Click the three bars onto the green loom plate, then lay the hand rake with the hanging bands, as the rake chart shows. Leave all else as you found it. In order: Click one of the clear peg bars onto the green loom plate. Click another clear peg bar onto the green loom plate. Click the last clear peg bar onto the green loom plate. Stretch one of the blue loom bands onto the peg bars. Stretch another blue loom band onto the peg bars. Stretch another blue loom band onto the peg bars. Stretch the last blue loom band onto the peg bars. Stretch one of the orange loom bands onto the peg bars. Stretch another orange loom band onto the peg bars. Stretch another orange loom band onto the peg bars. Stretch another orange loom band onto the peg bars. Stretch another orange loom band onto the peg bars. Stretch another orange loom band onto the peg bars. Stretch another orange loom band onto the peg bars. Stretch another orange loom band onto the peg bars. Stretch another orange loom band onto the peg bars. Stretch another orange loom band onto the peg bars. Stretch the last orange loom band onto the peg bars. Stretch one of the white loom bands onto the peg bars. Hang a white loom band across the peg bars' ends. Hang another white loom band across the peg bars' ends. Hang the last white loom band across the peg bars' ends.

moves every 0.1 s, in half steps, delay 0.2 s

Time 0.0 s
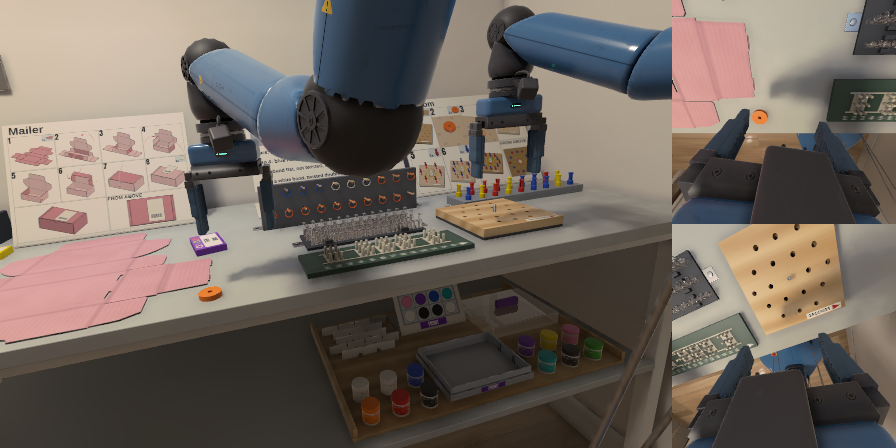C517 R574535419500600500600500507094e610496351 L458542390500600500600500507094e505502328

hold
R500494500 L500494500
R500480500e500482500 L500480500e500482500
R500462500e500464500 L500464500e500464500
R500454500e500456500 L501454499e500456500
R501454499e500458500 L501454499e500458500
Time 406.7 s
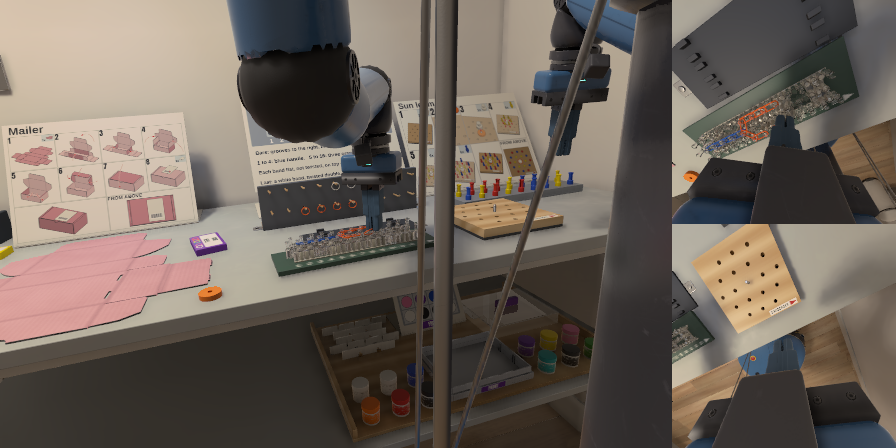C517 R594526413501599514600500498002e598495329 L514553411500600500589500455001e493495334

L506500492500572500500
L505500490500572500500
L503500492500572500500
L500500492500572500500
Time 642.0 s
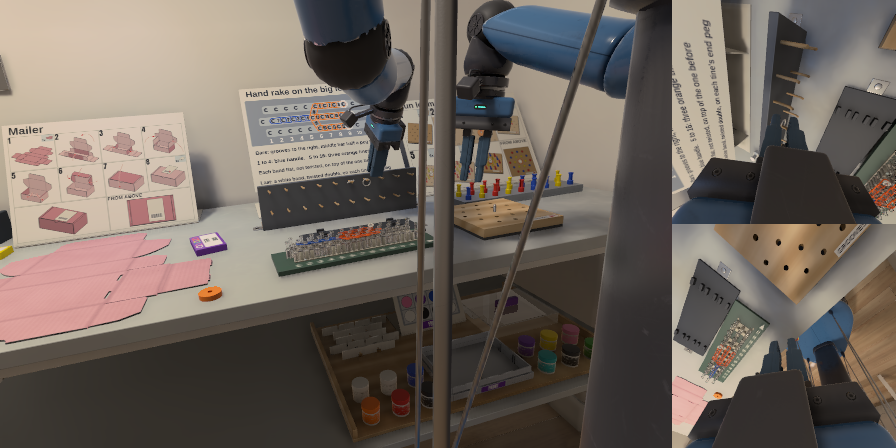C517 R555534409488599500590511459012e593494337 L520537469483590539521542412012e505483369

L498510504
L498508504
L498508504
L498508504
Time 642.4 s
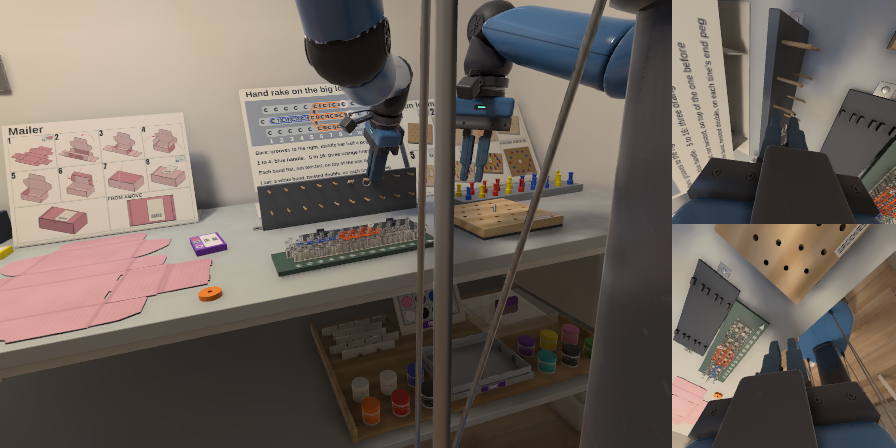C517 R555534409488599500590511459012e593494337 L519540470483590539521542412012e505482371

L497506503
hold
hold
L501500499500500500497
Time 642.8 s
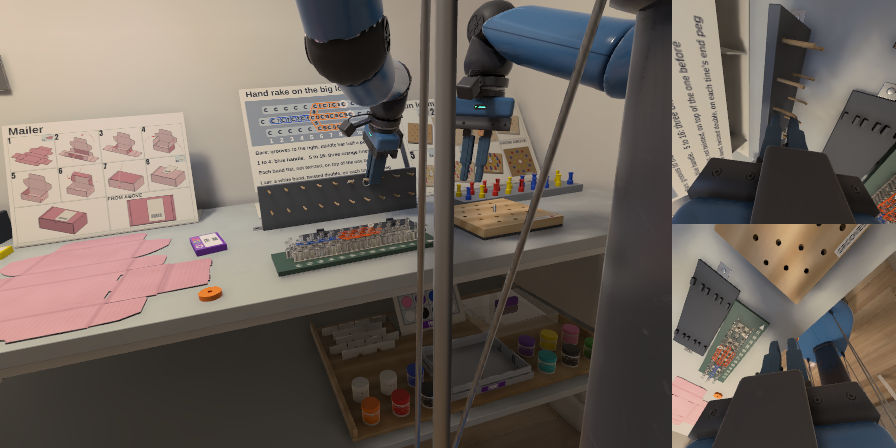C517 R555534409488599500590511459012e593494337 L519542471483590539521542412012e505482372

hold
hold
L500498500500500500497
hold
hold
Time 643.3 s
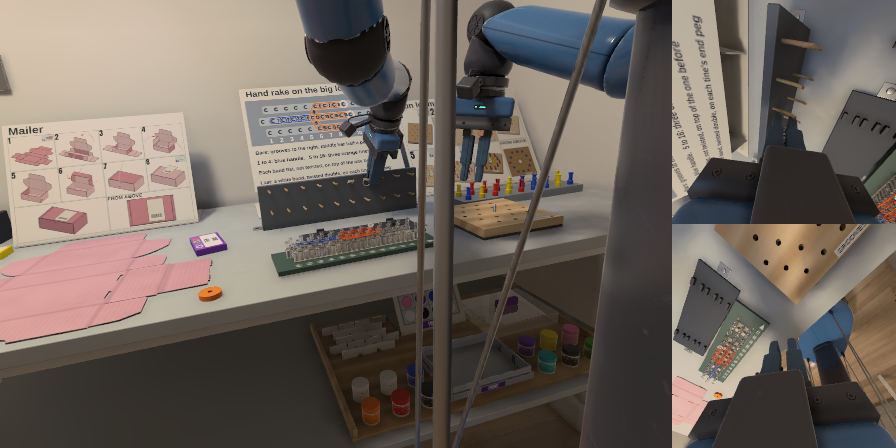C517 R555534409488599500590511459012e593494337 L519542471483591539521542412002e505482372

hold
hold
L501494499500500500496
L502490496
L503492486
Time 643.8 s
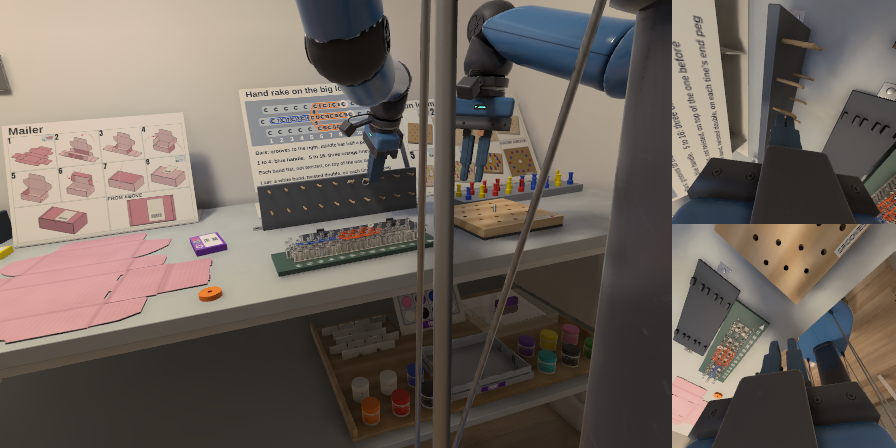C517 R555534409488599500590511459012e593494337 L519542471483591539522542412000e505482372

L505496479
L507498472500498497500
L507498469502496496500
L502498476502488490500
